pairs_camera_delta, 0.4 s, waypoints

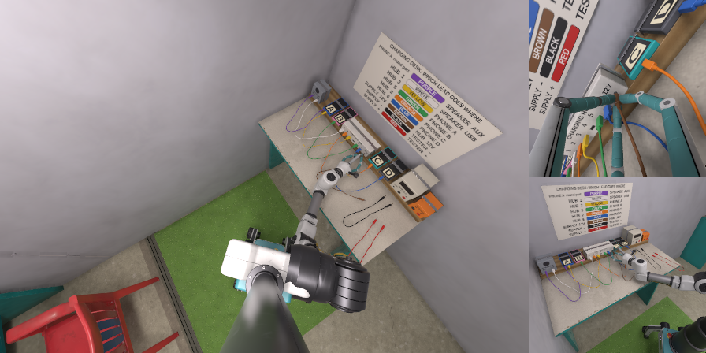R 544 -116 1205, 77 -47 43, -18 49 85, 5, tips 0 -10 198, 8 4 199, -7 4 199. Base. Camera 1141, 0 -36 -93

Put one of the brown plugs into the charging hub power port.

position x=+4 y=-2 z=+1 grip=+6 thumb thumb_x=+0 thumb_y=+16 thumb_z=-6 index index_x=-20 index_y=-13 index_z=-10 middle middle_x=+20 middle_y=-12 middle_z=-10 | base forward=+0 left=+0 turn_left=+0.0
